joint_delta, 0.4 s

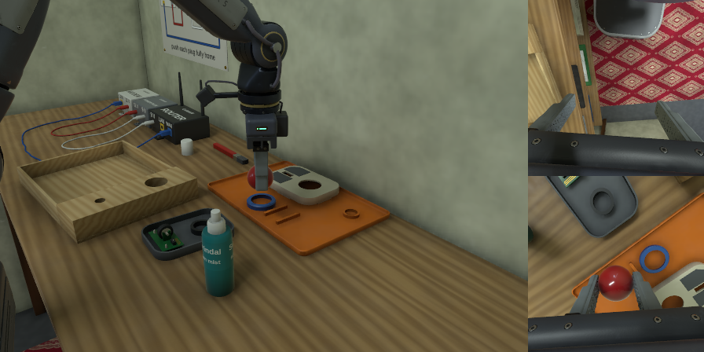R joints 46 20 -35 93 9 50 31, 175 -630 99, 0 0 -100, 92 -39 0, 45. L joints -46 32 2 87 -15 76 53, 372 -64 264, 0 0 -100, 0 100 0, 110. Torso joints 474. Base. Camera -450 -335 419, 82 -39 -42, -44 -90 -1

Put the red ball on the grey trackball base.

R341436457691422381770494 L500501500500500500500500 B500500500
